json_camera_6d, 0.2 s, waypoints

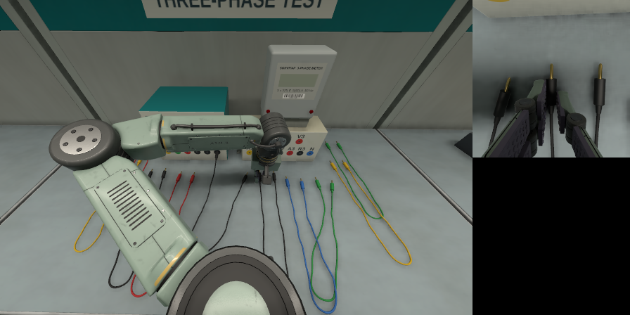R 89 69 584, 0 53 85, 100 5 -4, 11. Base. Head 0 46. Camera 488, 0 -70 -72
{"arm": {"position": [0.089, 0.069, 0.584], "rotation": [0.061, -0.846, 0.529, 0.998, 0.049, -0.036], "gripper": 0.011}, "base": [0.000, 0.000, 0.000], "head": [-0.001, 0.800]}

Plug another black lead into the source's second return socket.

{"arm": {"position": [0.091, 0.066, 0.577], "rotation": [0.059, -0.846, 0.529, 0.998, 0.043, -0.042], "gripper": 0.000}, "base": [0.000, 0.000, 0.000], "head": [-0.002, 0.800]}
